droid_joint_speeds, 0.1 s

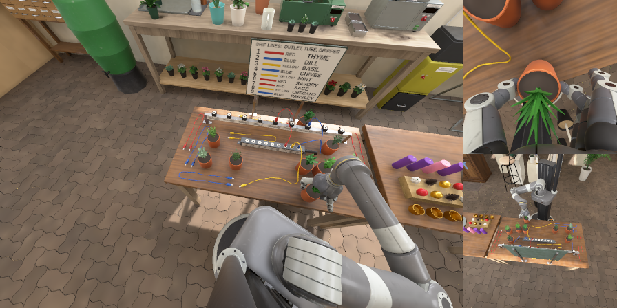R joints 75 111 92 139 129 -136 24, 402 -22 87, 0 0 -100, 0 -100 0, 71, tips 0 -50 176, 30 100 175, 0 44 174, -30 102 174. Torso joints 746. Base. Head 35 61. Camera -6 194 858, 40 28 -87, 57 -82 0

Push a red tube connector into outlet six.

[0.22, 0.05, 0.03, -0.19, -0.05, -0.03, -0.40, 0.63, 0.000, 0.000, 0.000, 0.000, 0.000, 0.000, 0.000, 0.000, 0.000, 0.000, 0.000, 0.000, 0.000, 0.000, 0.000, 0.00, 0.00, 0.00]
